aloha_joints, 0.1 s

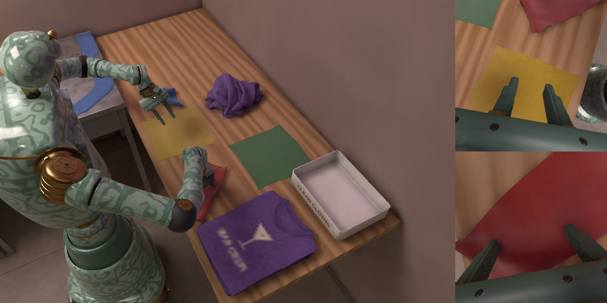R joints 68 36 -93 98 90 -89 -15, 435 -166 815, 1 -1 -100, 96 29 1, 100. L joints 43 50 -50 121 86 -80 -6, 438 142 941, 27 -48 -84, -96 -14 -22, 38. Torso joints 358. Base. Camera 207 -928 1984, 27 59 -77, 89 -45 -3
[0.752, 0.871, -0.880, 2.112, 1.498, -1.401, -0.104, 0.35, 1.190, 0.632, -1.617, 1.704, 1.570, -1.558, -0.257, 0.91, 0.358, 0.000, 0.000, 0.000]

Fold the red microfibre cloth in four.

[0.753, 0.871, -0.881, 2.112, 1.498, -1.402, -0.102, 0.35, 1.180, 0.666, -1.617, 1.745, 1.549, -1.544, -0.148, 0.91, 0.358, 0.000, 0.000, 0.000]
